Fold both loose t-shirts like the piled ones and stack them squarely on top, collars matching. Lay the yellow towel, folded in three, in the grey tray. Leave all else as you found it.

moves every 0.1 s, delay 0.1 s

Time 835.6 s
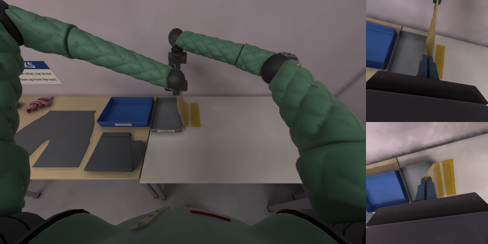C550 R492608451501597525600500498003e592559359 L491609402501570572600500498002e376519346 E500549

hold
hold
hold
R501498499 L502498499
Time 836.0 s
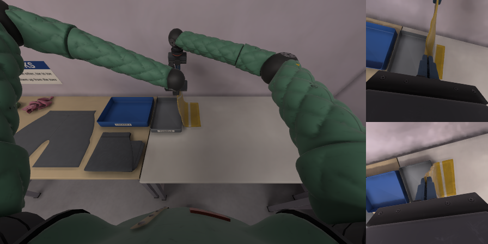C550 R492608451501597525600500498003e592559359 L491609402501570572600500498002e376519346 E500549

R502497498 L503498499
hold
hold
hold
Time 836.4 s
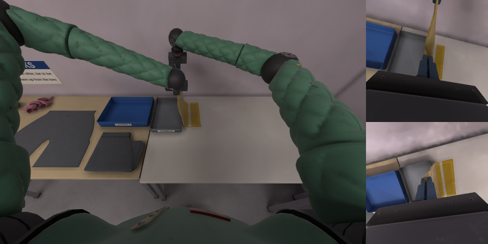C550 R493607451501597525600500498003e593558358 L492609402501570572600500498002e377519346 E500549

hold
hold
hold
hold
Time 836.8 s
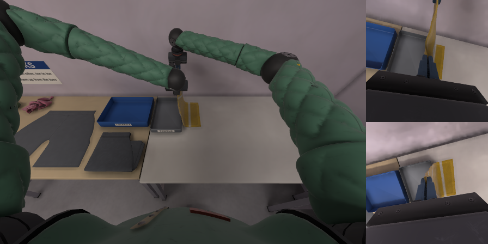C550 R493607451501597525600500498003e592558358 L492609402501570572600500498002e377519346 E500549

hold
hold
hold
hold
